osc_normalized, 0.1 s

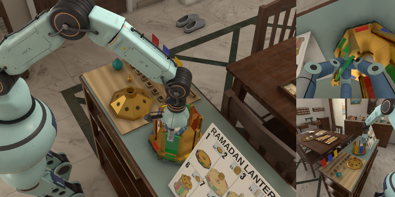R 425 -380 135, -4 -2 -100, 75 67 -4, 1, tips 0 -10 146, 6 4 145, -5 4 146. Base. Camera 29 -915 1052, 33 59 -74, 87 -50 -1

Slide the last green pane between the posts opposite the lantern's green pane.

[0.000, 0.000, 0.000, 0.000, 0.000, 0.000, 1.00, 0.000, -0.032, 0.013, 0.032, 0.013, 0.013, -0.032, 0.025, 0.013, 0.000, 0.000, 0.000]
